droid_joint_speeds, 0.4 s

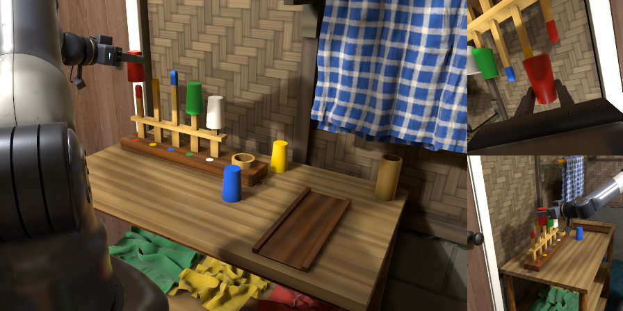R joints -51 57 57 -88 61 -70, 640 411 282, 95 -21 -23, 21 98 -1, 41. Torso joints 503. Base. Camera -135 -358 466, 79 46 -40, 51 -86 2

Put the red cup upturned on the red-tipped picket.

[0.03, 0.35, -0.61, 0.14, -0.02, -0.30, 0.64, 0.000, 0.000, 0.000, 0.000]
